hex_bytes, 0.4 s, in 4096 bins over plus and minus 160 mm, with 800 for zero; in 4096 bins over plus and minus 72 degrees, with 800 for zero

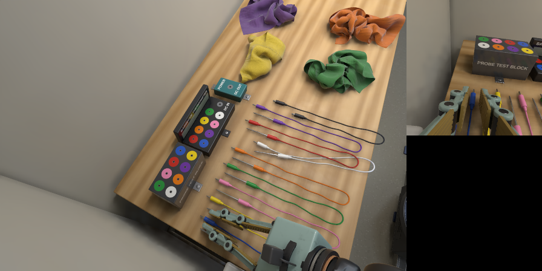R -53 578 72, -71 57 40, 49 0 87, 22. Base. Camera 615, -13 87 48, 99 14 0

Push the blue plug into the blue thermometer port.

7D27F58557EB7E5804E0B800800800
